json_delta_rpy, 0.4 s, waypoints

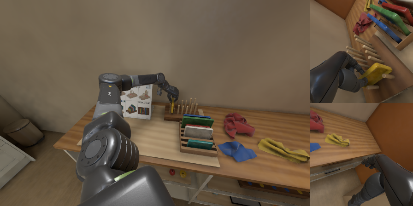R 503 -189 312, 0 0 -100, 100 0 0, 96, tips 15 -12 123, 21 106 124, 4 106 125, -13 107 122, -28 104 102. L 486 571 155, 20 19 -96, -78 63 -4, 2, tips 15 -35 124, 16 -58 125, 7 -45 63, -10 -42 56, -22 -42 51. Base. Head 60 36. Camera 46 78 612, 40 70 -59, 86 -51 -2

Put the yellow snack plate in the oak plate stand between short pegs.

{"right": {"position": {"x": 0.0, "y": 0.1, "z": 0.0}, "rotation": {"roll": 0.1, "pitch": 0.0, "yaw": 0.0}}, "left": {"position": {"x": 0.2, "y": -0.5, "z": -19.5}, "rotation": {"roll": 0.0, "pitch": -0.1, "yaw": 0.0}, "grip": 0.01, "thumb": {"thumb_x": -0.5, "thumb_y": 0.6, "thumb_z": 0.0}, "index": {"index_x": 0.0, "index_y": -0.1, "index_z": 0.0}, "middle": {"middle_x": 0.0, "middle_y": -0.1, "middle_z": 0.1}, "ring": {"ring_x": -0.2, "ring_y": -0.2, "ring_z": -0.1}, "little": {"little_x": 0.8, "little_y": 0.8, "little_z": 0.4}}}
